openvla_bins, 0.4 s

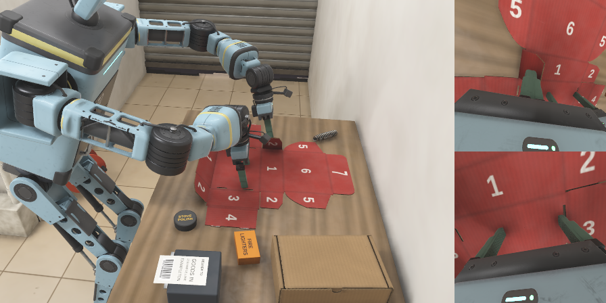R 58 67 1264, 18 81 55, -9 57 -81, 109. L 148 -56 1356, 20 93 31, -13 34 -93, 0. Base. Camera 799, 1 -82 -58

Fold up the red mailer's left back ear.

128 128 128 128 128 128 255 127 170 124 138 113 151 0 128 128 128
